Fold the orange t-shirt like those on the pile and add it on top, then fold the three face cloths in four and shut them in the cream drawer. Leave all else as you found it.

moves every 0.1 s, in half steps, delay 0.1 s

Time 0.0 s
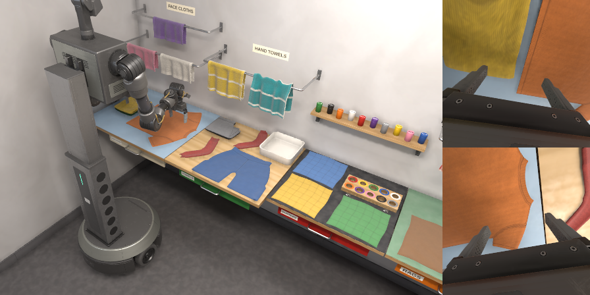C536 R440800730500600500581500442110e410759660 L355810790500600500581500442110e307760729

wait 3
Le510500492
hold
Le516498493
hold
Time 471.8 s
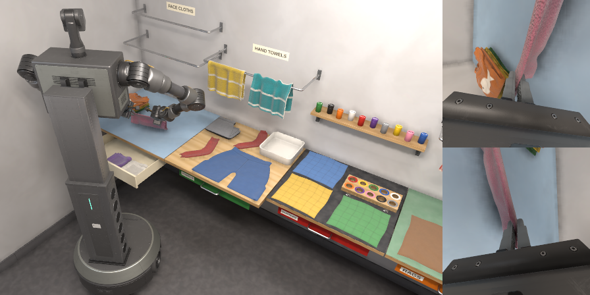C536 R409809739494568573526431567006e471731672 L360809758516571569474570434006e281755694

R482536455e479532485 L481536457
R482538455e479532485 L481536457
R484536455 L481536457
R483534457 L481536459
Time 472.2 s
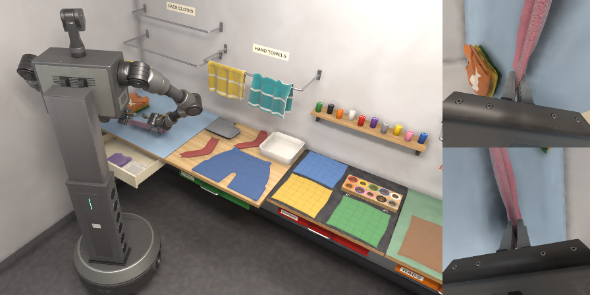C536 R405816730494568573526431567006e467737669 L357816749516571569474570434006e278757690

R485530460 L482530461
R486528464 L484528463
R484528462 L484528462
R485530460 L484528463
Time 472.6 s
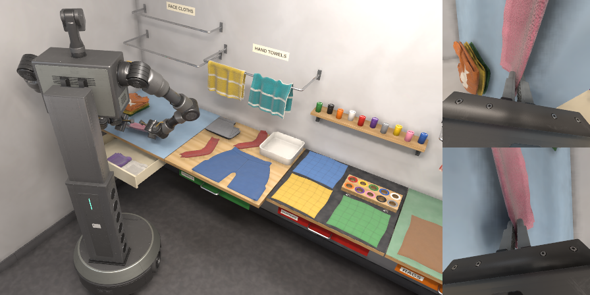C536 R402822722495568573526431567006e463743665 L353823741516571569474570434006e276759687

R486526464 L485526466
R491516477 L489518477
hold
hold
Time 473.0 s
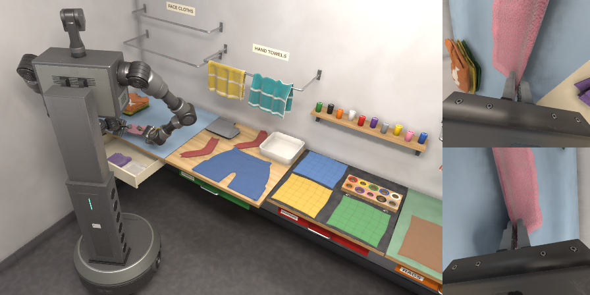C536 R400828715495568573526431567006e459748662 L351828734516571569474570434006e274760684

hold
R502496502500500500510 L501496504498500500510
R503492505500500500520 L503492507498500500520
R504490509 L502490509
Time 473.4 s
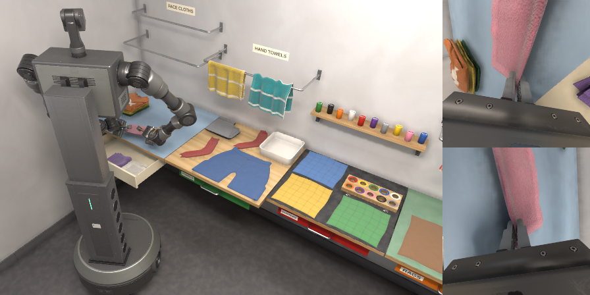C536 R400827716494568573526431567006e459748662 L351828735516571568474570433006e274760684

R504492509 L503492507
L503496507
R500498500 L500498500
R493496486e495502503 L495496487
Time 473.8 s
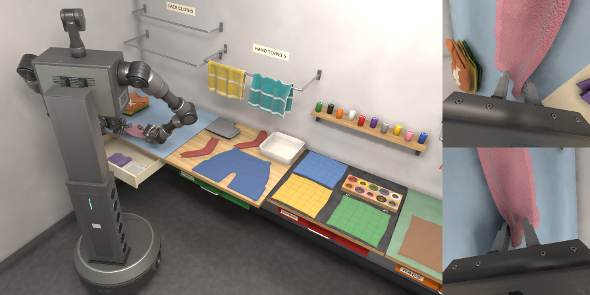C536 R400826717495568573526431567026e460747662 L351826736516572568474569433026e274760685

R488496473 L490496473
R485494466 L487496466
R487492468 L487492466
R492474482498500500500 L493474478500500502500
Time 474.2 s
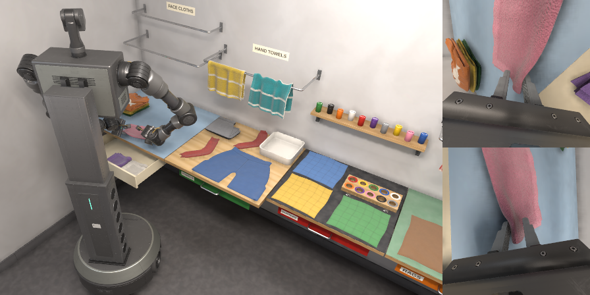C536 R399825713495568573526431567026e459748661 L349826732516572568474569433026e272760684

R497456495498500502500 L497456495497500503500
R501444504495500503500 L501444504495500503500
R501446504e522478511 L501446504496500501500
R500466502 L502466502
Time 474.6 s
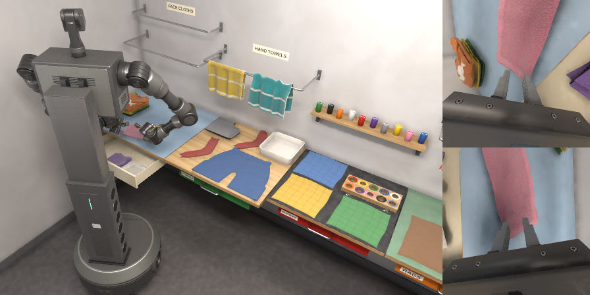C536 R398818710494570571527432568026e462747661 L349818729515573567473568432026e271758688

R500486500
R500498498500500500500
hold
hold
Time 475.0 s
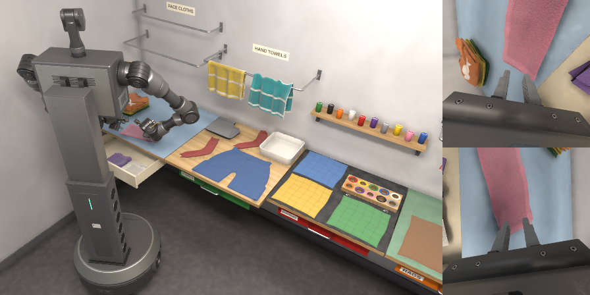C536 R398813711494570571527433569026e463745662 L349813730515574566473567431026e270756690

hold
R501500504495488495510 L467502482501504496496
R504500509492476488500 L434502465502510492500
R508500512491468486500 L412504455502514490500
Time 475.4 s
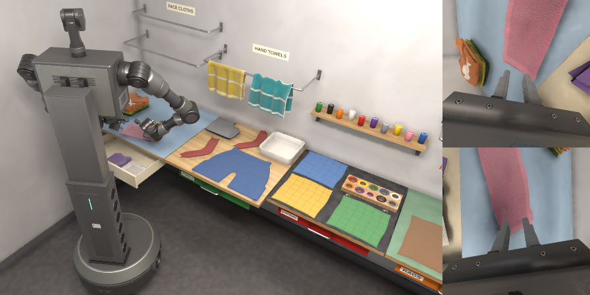C536 R398813711492571570524433571026e464744663 L347814729516573566473568432026e268756690

R506500510489468485500 L412504455503516488496
R506500508489468485500 L414506456503514488500
R507500506489468485500 L418506455502514490496
R509502506491472488500e520454531 L428510445504512491500
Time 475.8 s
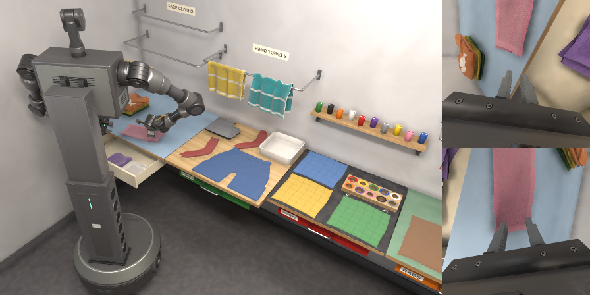C536 R399813713486577563501437577036e471734668 L330814719528571565471571435018e247753686

R507502506490474490500 L439514435504510493496
R507504506492476490500 L443518427506508493500
R507504506492476488500 L445518426508508494497
R505504505492476488500 L445520426508506494500
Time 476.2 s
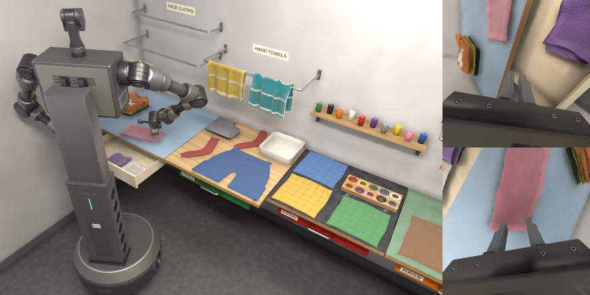C536 R401814714481581555481442579036e474726674 L316817707537567564471574440010e233750677

R505504507491476488500 L445520426507506495497
R505504505490476490500 L444518430507506495500
R506504508492476490500 L447520428506508493500e460494440
R506504508491474488500 L463526436508510494500
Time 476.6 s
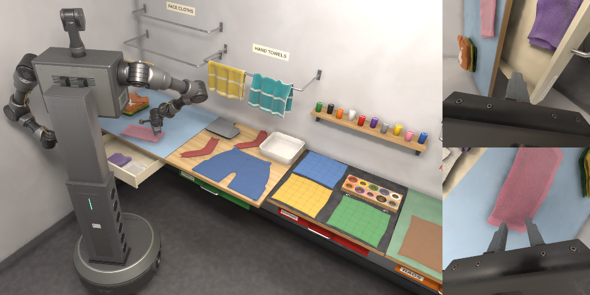C536 R402815716480586547463449578036e474721679 L306821691542562566471578445000e226750665

R505504507491470486500 L483532447510512494500
R506504510489468485500e484470542 L495536452510512494500
R508506508489468485500e481472541 L496538454509512496500
R508504510489470485500 L497538452509512496500
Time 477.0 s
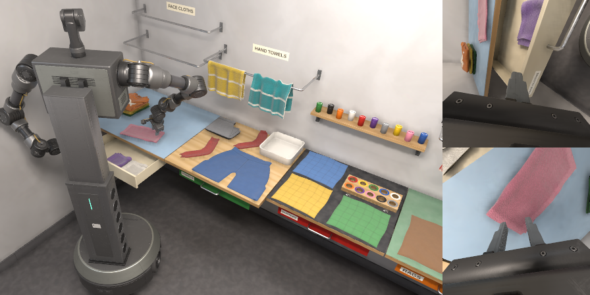C536 R403816717479590538444458571036e472716685 L301827680550556566470583452000e223751656

R506506508489470485500 L497538458509512496500
R508506508489468485500 L501544476e519518463
R508508508489468485500 L508550502502502498500
R508508510491468486500 L511554515
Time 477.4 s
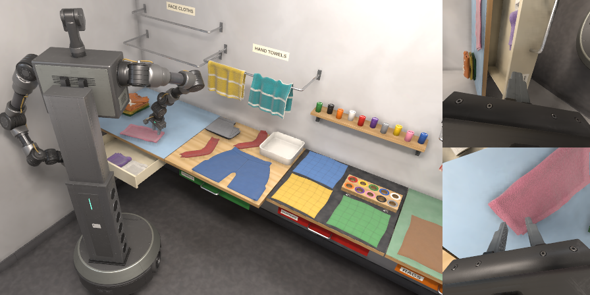C536 R405817719482595527425469559036e468712692 L300835672557551565469586459000e228755649

R506510508491470486500 L512554519
R506510508489468485500 L513556517
R506508508489470485500 L509550514
R505504507494482490500 L506532508
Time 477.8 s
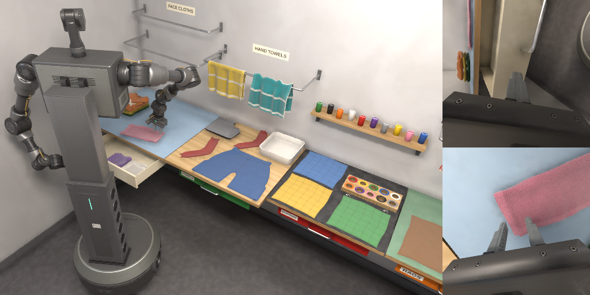C536 R406819720487598517411481542036e462709699 L303846675557550565470587460000e236760646

hold
L500502500
R500498498500500500500
hold
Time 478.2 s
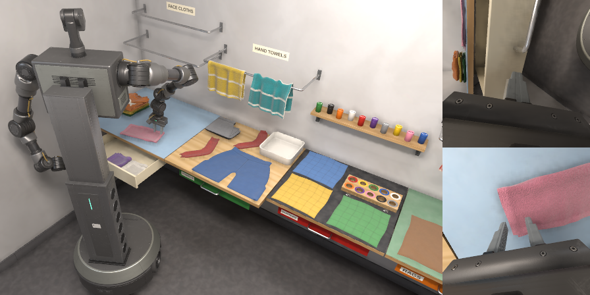C536 R407820721490599513408486536036e459709701 L303850676557550565470586460000e239761645

R500512500500500500504
R500538500
R500548500e482528500
R500538498
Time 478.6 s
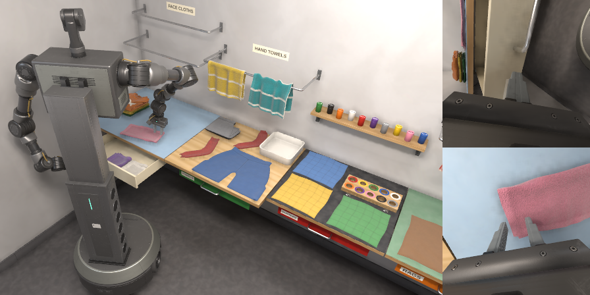C536 R407822721490599513408486535040e458711701 L303850676557550565470586460000e239761645

R500524502
R498520498
R498516500
R500508500
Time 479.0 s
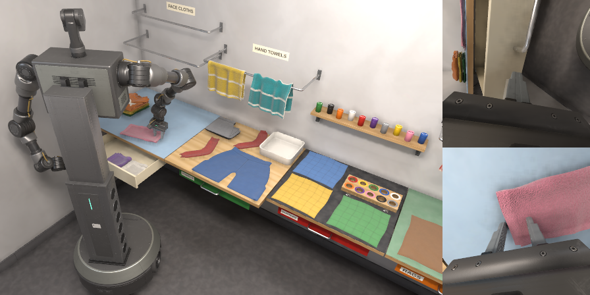C536 R407829721490599513408486535040e456715701 L303850676556550565470586460000e239762645

R498502502500500500496
R493504503 L502500500
R489504504
R489504504500500500496
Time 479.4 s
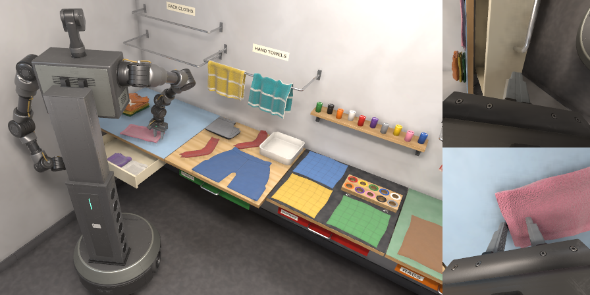C536 R406830721490599513408486535037e455715701 L303850676556550565470586460000e239762645

R484504507
R487502505500500500496
R487502505
R495502503500500500496
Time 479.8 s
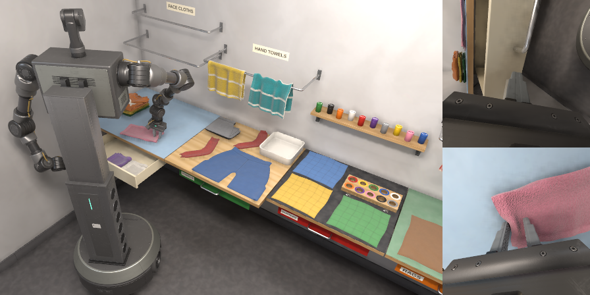C536 R404830722491599513407486535029e453716702 L304850676556550565470586460000e239762645

hold
R500502500500500500496
hold
R500502500500500500496
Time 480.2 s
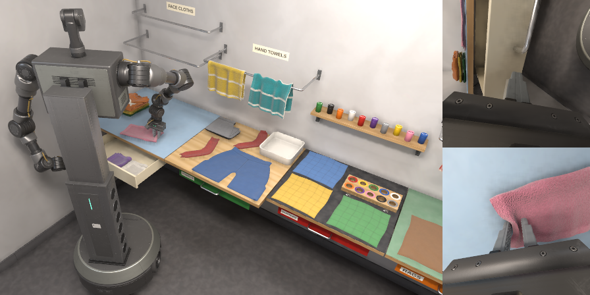C536 R403830723490599513407486535022e452716702 L304850676556550565470586460000e239762645

hold
R502504498500500500496
hold
R502504498500500500496
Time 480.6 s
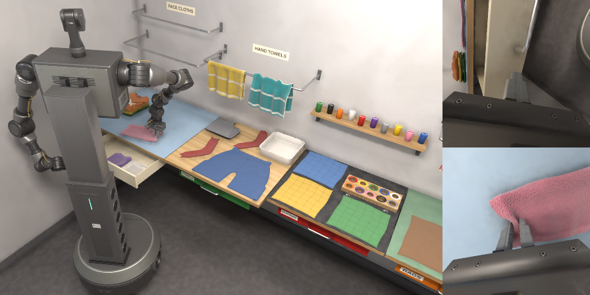C536 R403830723490599513407486535015e452716702 L304850676556550565470586460000e239762645

hold
R502504498500500500497
hold
R502504498498500498497
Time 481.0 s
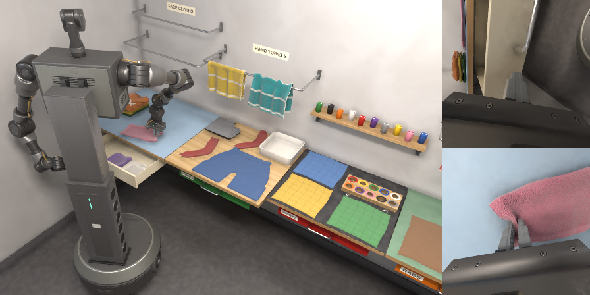C536 R403830723489599514407485535009e453716702 L303850676556550565470586460000e239762645

hold
R500496500
R498484500500500500500
R498474502
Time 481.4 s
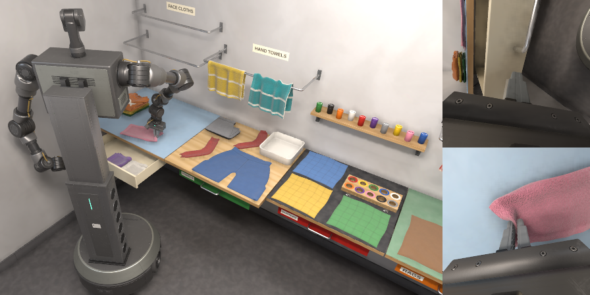C536 R403829723490599513407486535006e452716702 L303850676557550565470586460000e239762645

R495468503
R482454508500500500506
R466442513
R468454513
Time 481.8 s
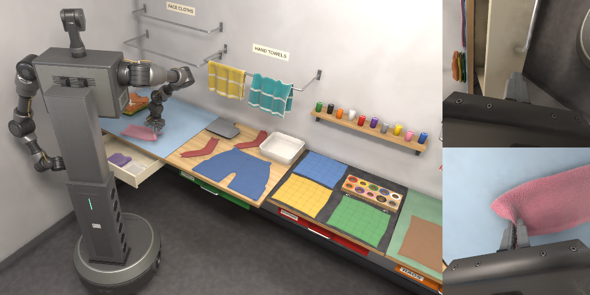C536 R401823723490599513407486535006e454712704 L304850676556550565470586460000e239762645

R484480507
hold
R502500498
hold
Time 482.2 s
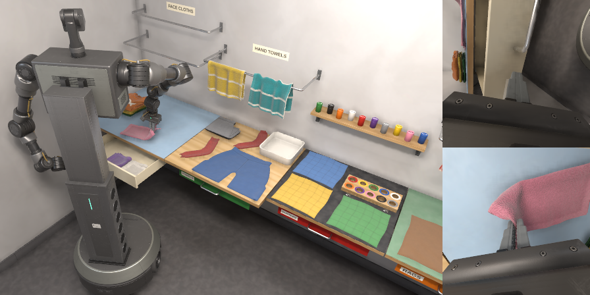C536 R397817725490599513407486535005e452708706 L303850676557550565470586460000e239762645

hold
hold
R466478515498500498504e468486523
R435460526e439476542
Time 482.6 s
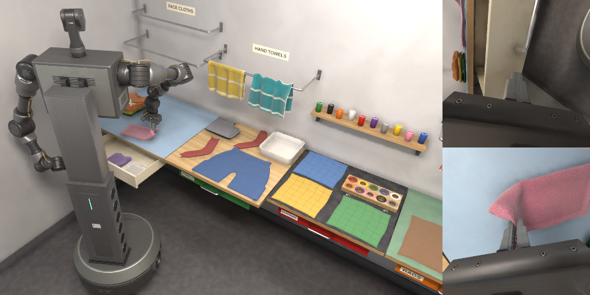C536 R397817725490599513407486535005e452708706 L304850676556550565470586460000e239762645

R423460532
R435476526
R444484522
R448488521500500498500
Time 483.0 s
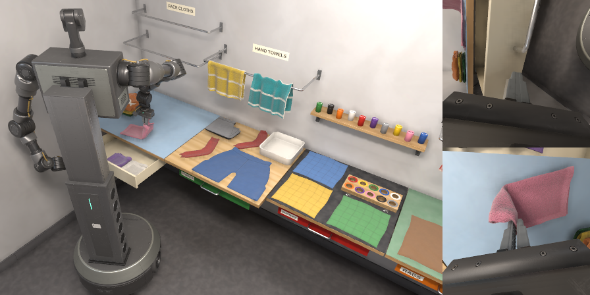C536 R384810730491599512407487535005e440705713 L303850676557550565470586460000e239762645

R448496521
R448504521
R447508519
R446510521
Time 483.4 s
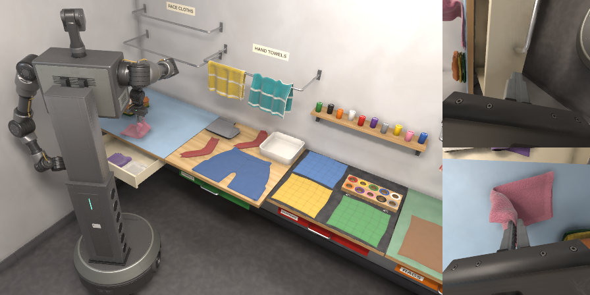C536 R373809734492599512407488535005e429706716 L304850676556550565470586460000e239762645

R441524524500500498500
R437540527
R446548521
R462546516500500500500
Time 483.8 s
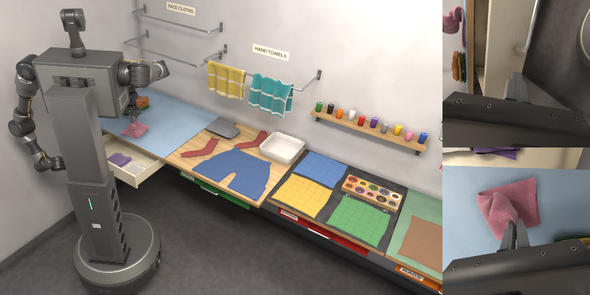C536 R362814738493599512407489535005e415710717 L304850676556551565470586460000e239762645

R480538508
R491528502
R498522502e482508496
R498520502e484508496
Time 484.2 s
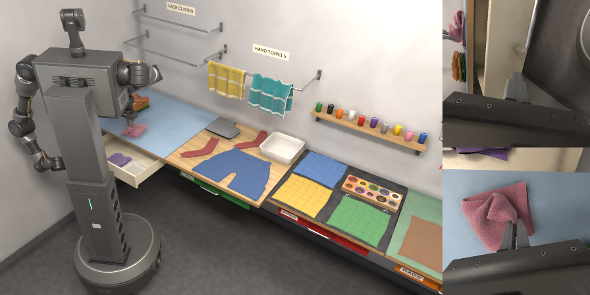C536 R356822740493599512407489535005e407716714 L303850676556550565470586460000e239762645

R498512502
hold
hold
hold
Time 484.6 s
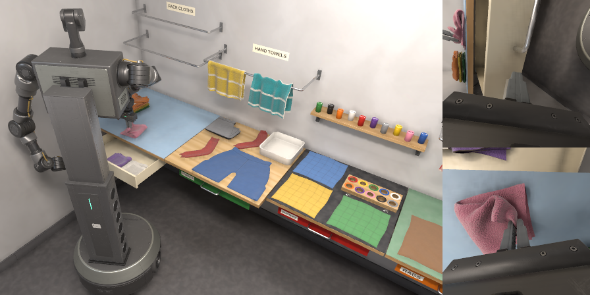C536 R355825741493599512407489535005e405717714 L303850676557550565470586460000e239762645

hold
R498502502500500500506
R493504503500500500516
R487502505
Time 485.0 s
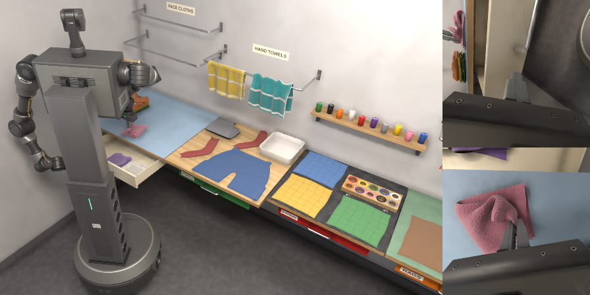C536 R355825741493599512407489535005e405717714 L304850676556550565470586460000e239762645

R484498507500500500523
R482496508
R480498508500500500517
R478498507
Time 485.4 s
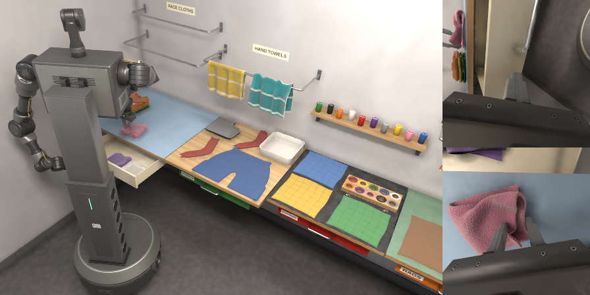C536 R352825742493599512407489535037e401717713 L304850676556550565470586460000e239762645

R480498506
R489498504
hold
hold
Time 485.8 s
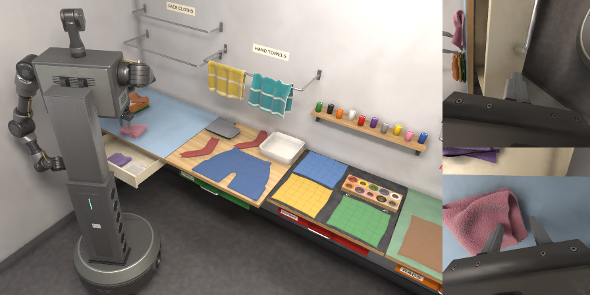C536 R349824743493599512407489535052e397718713 L303850676557550565470586460000e239762645

hold
hold
R500480502
R502460500500500500496
R525458491501500504500
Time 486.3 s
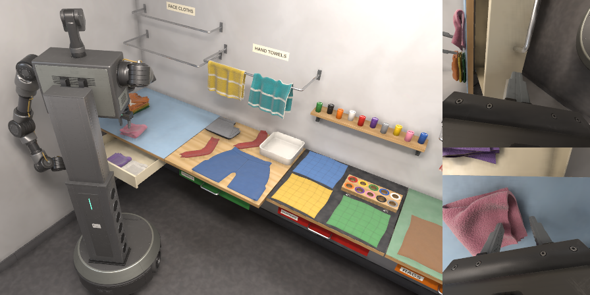C536 R349822743493599512407489535052e397717713 L304850676557550565470586460000e239762645

R550472480504500511500
R567480474505500513500
R570482473505500513500
R566494472505500513500
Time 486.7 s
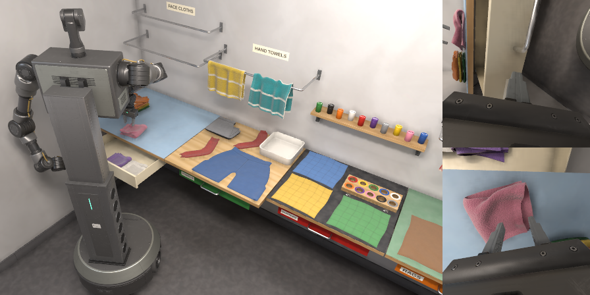C536 R358816740486598515408482535048e414713716 L304850676557550565470586460000e239762645

R565508474505500513500e599498477
R566516472505500515497
R561516475505500513500
R543510483504500509500
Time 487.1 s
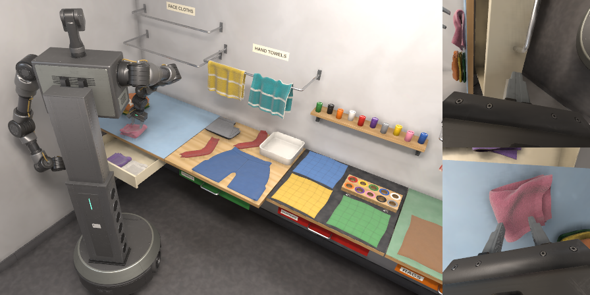C536 R372817734477596518410472534048e434712712 L303850676557550565470586460000e239762645

hold
hold
hold
hold
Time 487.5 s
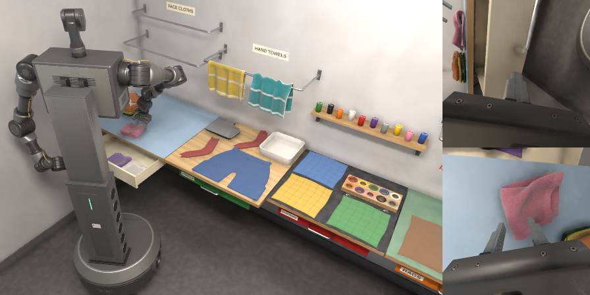C536 R376818733474595519411469534045e442713709 L304850676556550565470586460000e239762645

hold
hold
hold
R498518502
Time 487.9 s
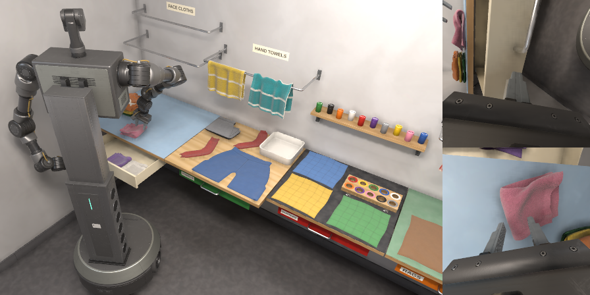C536 R376818733474595519411469534045e442713709 L304850676556550565470586460000e239762645

R494534501
R496540499
R500532500
R500530500
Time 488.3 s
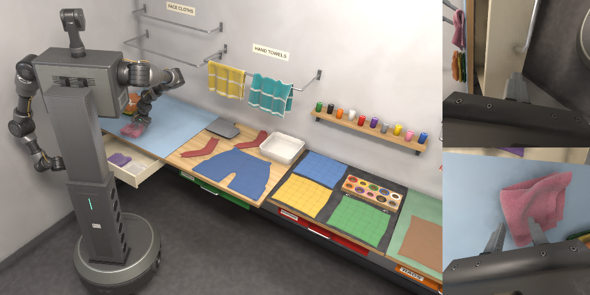C536 R375824733474595519411469534045e440717708 L303850676557550565470586460000e239762645

R498526498
R500516500
R500506502500500500496
R498504502
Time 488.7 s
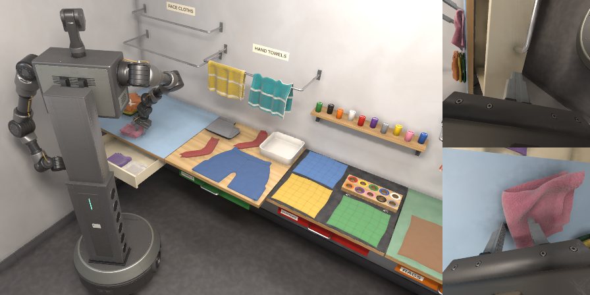C536 R375828733474595519411469534045e438720707 L304850676556550565470586460000e239762645

R493506505
R488504506500500500496
R487502505500500500496
R487502505500500502496
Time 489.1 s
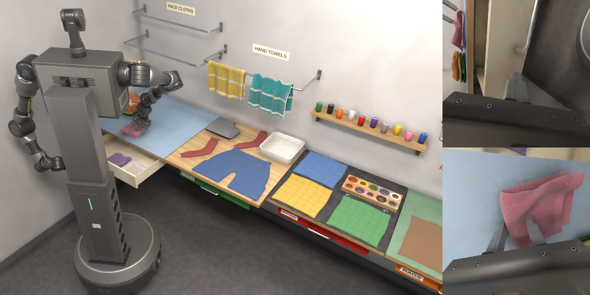C536 R374829734475595519411470534037e437721707 L304850676556550565470586460000e239762645

R487498505
R491498504502500500496
R493496503
R498500502500500500496
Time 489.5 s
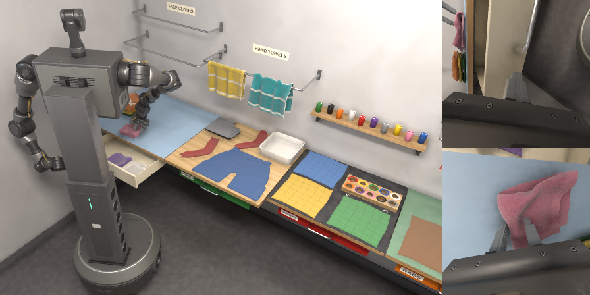C536 R371828734474595519411469533031e435721707 L304850676556550565470586460000e239762645

hold
R500500500500500500496
hold
R500500500500500500496
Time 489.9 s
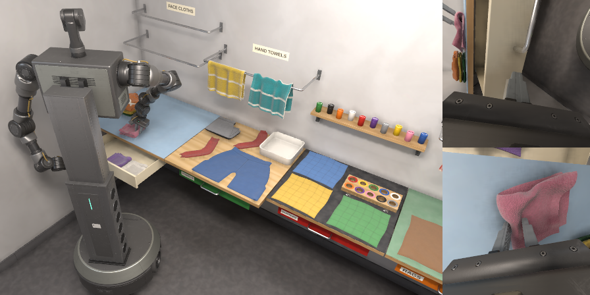C536 R371828735474595519411469533024e435721708 L304850676556550565470586460000e239762645

R500502500
R500502500500500500496
hold
R502502500500500500496
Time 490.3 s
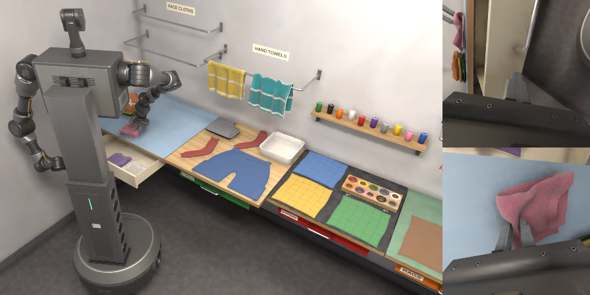C536 R371828735474595519411469533017e435721708 L304850676556550565470586460000e239762645

hold
R502502498498500500496
hold
R500502500500500500497
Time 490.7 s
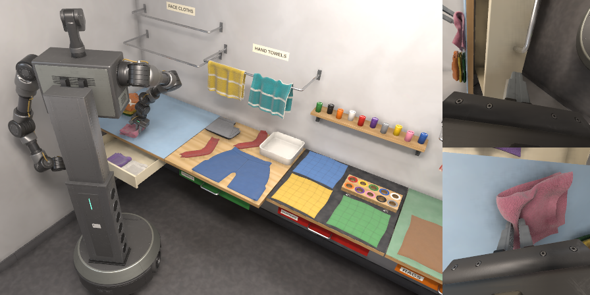C536 R371828735474595519411469534012e435721708 L304850676556550565470586460000e239762645

R498496500502500502500
R496482501503500507497
R493470503506500512500
R491464504505500513500
